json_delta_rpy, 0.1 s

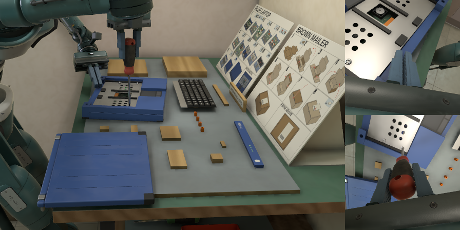R 351 -105 200, 0 1 -100, 94 34 0, 33. L 283 107 49, 14 -82 -56, -99 -16 -1, 3. Base. Camera 151 -1304 506, 25 90 -37, 97 -25 3

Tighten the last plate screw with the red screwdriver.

{"right": {"position": {"x": 0.3, "y": 0.0, "z": 3.5}, "rotation": {"roll": -0.2, "pitch": -0.1, "yaw": 0.3}, "grip": 0.17}, "left": {"grip": 0.06}}
